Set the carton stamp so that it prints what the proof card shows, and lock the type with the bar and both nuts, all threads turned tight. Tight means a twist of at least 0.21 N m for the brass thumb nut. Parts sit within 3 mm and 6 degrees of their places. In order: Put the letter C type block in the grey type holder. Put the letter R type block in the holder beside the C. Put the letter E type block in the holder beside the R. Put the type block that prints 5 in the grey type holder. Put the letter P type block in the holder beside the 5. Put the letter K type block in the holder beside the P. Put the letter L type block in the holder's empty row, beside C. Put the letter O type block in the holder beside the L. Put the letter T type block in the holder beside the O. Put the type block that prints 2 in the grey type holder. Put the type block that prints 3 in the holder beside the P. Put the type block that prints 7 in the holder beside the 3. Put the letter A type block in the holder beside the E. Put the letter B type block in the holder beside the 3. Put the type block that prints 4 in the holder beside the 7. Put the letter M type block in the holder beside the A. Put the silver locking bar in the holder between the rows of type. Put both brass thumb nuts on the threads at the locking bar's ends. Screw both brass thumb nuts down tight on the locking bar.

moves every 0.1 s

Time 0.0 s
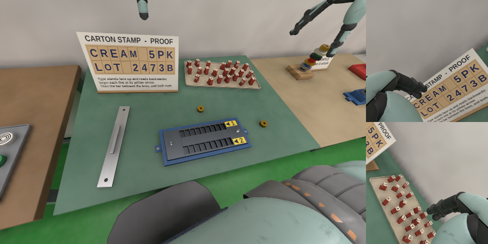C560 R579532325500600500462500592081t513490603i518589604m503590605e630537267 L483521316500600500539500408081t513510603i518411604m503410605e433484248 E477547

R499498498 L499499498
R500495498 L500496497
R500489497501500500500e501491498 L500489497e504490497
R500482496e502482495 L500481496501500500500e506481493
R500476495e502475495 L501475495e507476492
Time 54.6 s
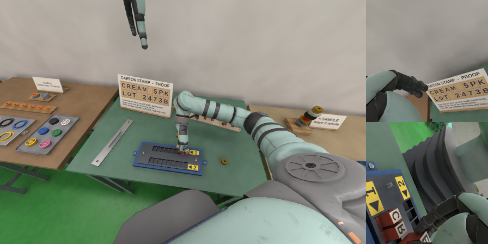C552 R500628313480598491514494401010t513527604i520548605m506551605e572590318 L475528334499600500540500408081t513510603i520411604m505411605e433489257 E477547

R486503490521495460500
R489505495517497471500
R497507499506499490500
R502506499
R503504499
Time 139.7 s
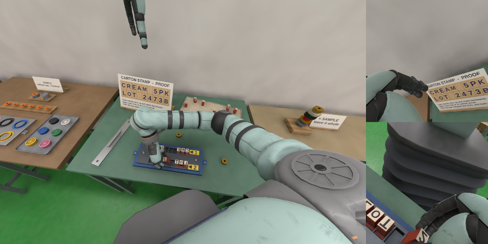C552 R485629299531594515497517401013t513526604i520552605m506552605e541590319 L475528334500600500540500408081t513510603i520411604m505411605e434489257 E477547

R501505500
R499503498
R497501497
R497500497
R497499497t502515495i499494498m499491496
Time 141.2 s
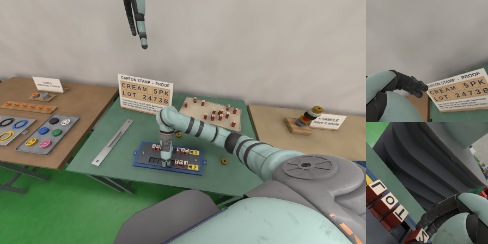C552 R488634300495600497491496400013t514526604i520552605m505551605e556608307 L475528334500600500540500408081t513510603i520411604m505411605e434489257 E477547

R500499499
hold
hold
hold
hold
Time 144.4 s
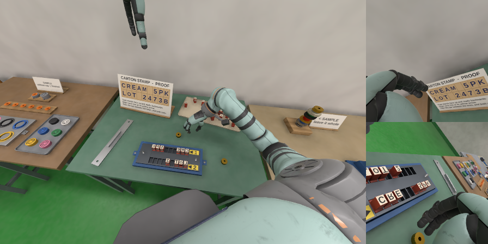C552 R517619333498600502400498492026t513520604i520558605m505559605e591606295 L475528334500600500540500408081t513510603i520411604m505411605e433489257 E477547

R529496530500544499500e513503483
R529496531500544499500e509502487
R529497531500544499500e506502491
R530497532500544499500e502502496
R532497535500544500500e499501500
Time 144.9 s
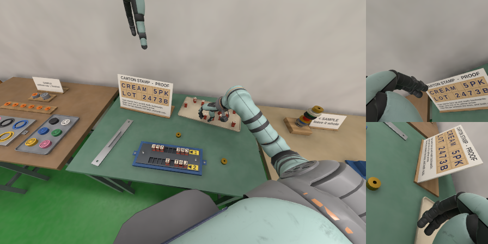C552 R534618351500600501427500569026t513520604i520558605m505559605e596607289 L475528334500600500540500408081t513510603i520411604m505411605e433489257 E477547

R533498537500544500500e495500505
R534502537500542499500e491501508
R533508535500537499500
R522516524501523499500
R510521511501510499500
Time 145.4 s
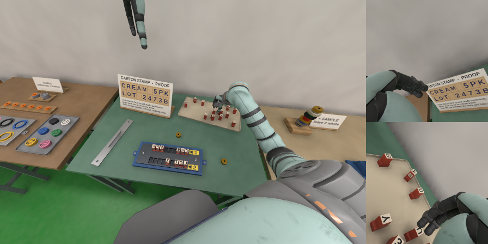C552 R550620369500600499484500599026t513520604i520558605m505559605e593607291 L475528334500600500540500408081t513510603i520411604m505411605e433489257 E477547

R503514502
hold
R499499498
hold
R499499499
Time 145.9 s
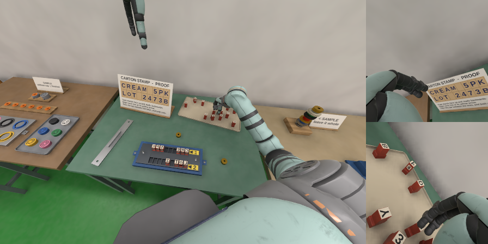C552 R552626371500600500489500599026t513520604i520558605m505559605e592609290 L475528334500600500540500408081t513510603i520411604m505411605e433489257 E477547

hold
R498501499
R496505499500501500500
R495510498
R494515498
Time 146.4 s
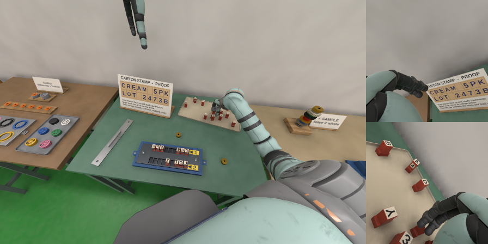C552 R550630371500600500490500599026t513520604i520558605m505559605e591610289 L475528334500600500540500408081t513510603i520411604m505411605e433489257 E477547

R494517499
R496515499
R498510499
hold
hold
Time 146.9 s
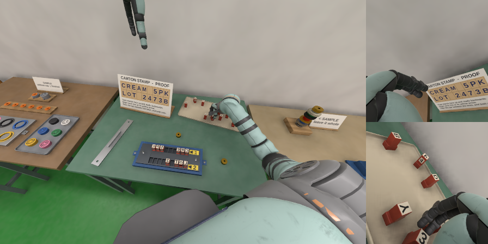C552 R549636371500600500490500600026t513520604i520558605m505559605e590612287 L475528334500600500540500408081t513510603i520411604m505411605e433489257 E477547

hold
hold
hold
R499498498
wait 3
Rt500504500i500496500m500495500
hold
Rt500504500i500496500m500495500
Rt500504500i500496500m500495500
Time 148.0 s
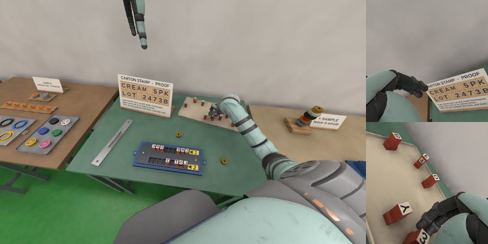C552 R549636371500600500490500600018t513524604i520554605m505554605e590612287 L475528334500600500540500408081t513510603i520411604m505411605e433489257 E477547

Ri500496500m500495500
Rt500498500i500495500m500499500
Rt500503499i499499500m500498499
Rt501511497i499498499m500496498
Rt502517495i499495498m500493497
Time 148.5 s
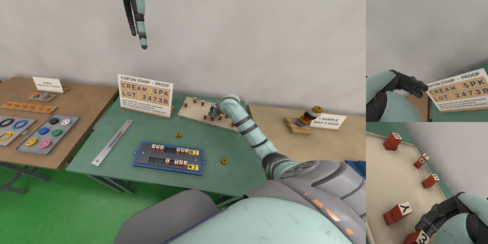C552 R549636371500600500490500600015t513524604i520552605m505551605e590612287 L475528334500600500540500408081t513510603i520411604m505411605e433489257 E477547

Rt502516495i499494498
R500491499t501515495i499492497m499492496
R500480499
R495469495499495501500
R488462489498486502500t501513496i498494498m500493497
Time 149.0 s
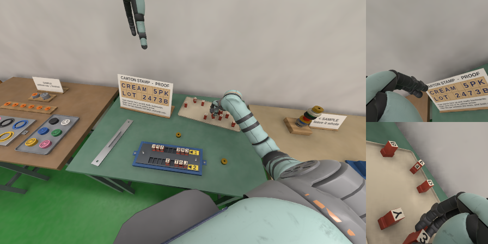C552 R548629370500600499487500599013t513526604i521551605m505551605e590610289 L475528334500600500540500408081t513510603i520411604m505411605e433489257 E477547

R477465480498476502500t501511497i498495499m500494498
R465475469497466503500t501513496i499494498
R459485464495460503500t501515496i499493498m500493497e500494508
R458490464494458503500t501515495i499492497m500492496e495495512
R459493465493458502500e491493516
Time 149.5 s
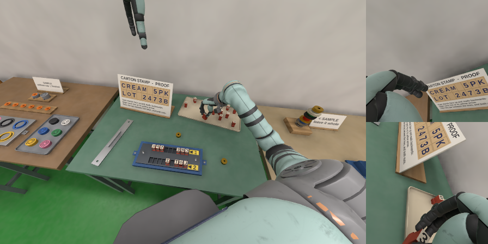C552 R530617355498600492431505573013t513526604i520552605m506551605e592605295 L475528334500600500540500408081t513510603i520411604m505411605e433489257 E477547

R461494467493458501500m499492497e487492520
R463495468493458500500e483490524
R463495468493457499500e478489526
R463495468494457499500e472488528
R463495468494458498500e466487528
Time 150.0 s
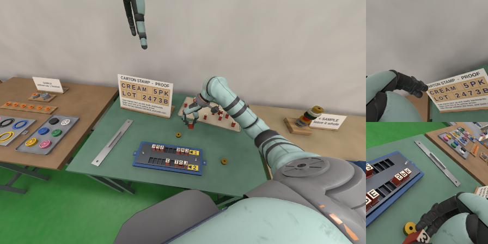C552 R511615337511598483401511501013t513526604i520552605m505551605e582600307 L475528334499600500540500408081t513510603i520411604m505411605e433489257 E477547

R462496468495458497500e460486528
R462496468496458496500e455484526
R462496466496458495500e450484523
R461496464497458495500e445482519
R459497462499459495500e440481513
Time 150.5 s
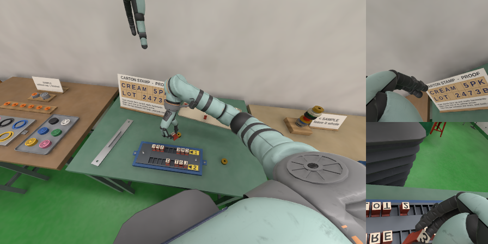C552 R491614319531595493432516428013t513526604i520552605m505551605e557591320 L475528334499600500540500408081t513510603i520411604m505411605e434489257 E477547

R457498460500459495500e435476509
R458503460501462495500e436475502
R461511463501467496500e440481493
R472517473501476497500e456491489
R487522486501488499500e478505490
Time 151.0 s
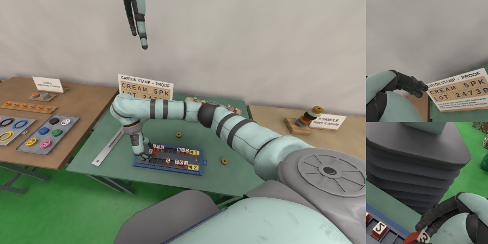C552 R471619302537591517492521403013t513526604i520552605m505551605e526580320 L475528334500600500540500408081t513510603i520411604m505411605e434489257 E477547

R496519495t500515496e494511492
R501509499500500501500
Rt499513496i499494498m500494497
Rt500510497i499495499m500495498
hold
